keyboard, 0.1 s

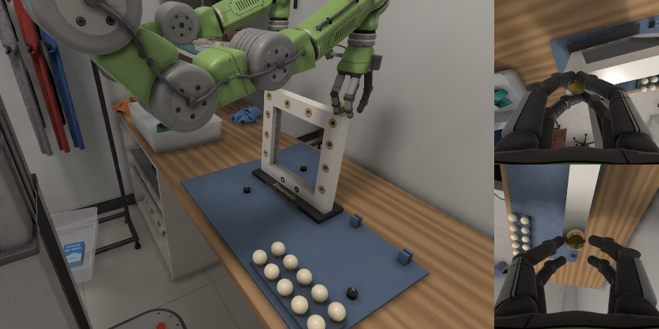R 261 257 743, 1 100 1, 69 -1 72, 36, tips 18 -26 147, 18 26 146, -18 26 146, -18 -26 146. L 93 254 978, 0 100 0, 31 0 -95, 0, tips 19 5 144, 18 -9 146, -18 3 140, -18 13 147. Base. Camera 1391, 1 50 87, 100 -2 0

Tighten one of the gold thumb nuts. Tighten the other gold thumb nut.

L> w1 i1 e3 thumb 0 2 1 index 0 -1 0
